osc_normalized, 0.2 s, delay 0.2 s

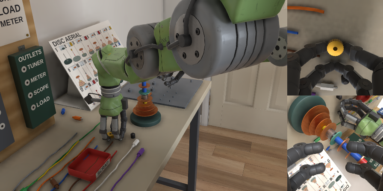R 573 -125 146, 30 80 -53, -38 61 70, 31, tips 18 -24 130, 18 24 130, -18 24 130, -18 -24 130. L 567 81 15, 0 0 -100, 53 -85 0, 20, tips 18 18 146, 18 -18 146, -18 -6 146, -18 5 146. Base. Camera -74 488 520, 69 -57 -44, -65 -76 -4

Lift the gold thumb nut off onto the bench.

[-0.001, -0.010, 0.033, 0.110, 0.342, -0.209, 0.50, 0.000, 0.000, 0.000, 0.000, 0.000, 0.000, 0.000, 0.000, 0.000, 0.000, 0.000, 0.000, 0.000, 0.000, 0.000, 0.000, 0.000, 0.000, 0.92, 0.000, 0.000, 0.000, 0.000, 0.000, 0.000, 0.000, 0.000, 0.000, 0.000, 0.000, 0.000, 0.000, 0.000, 0.000]
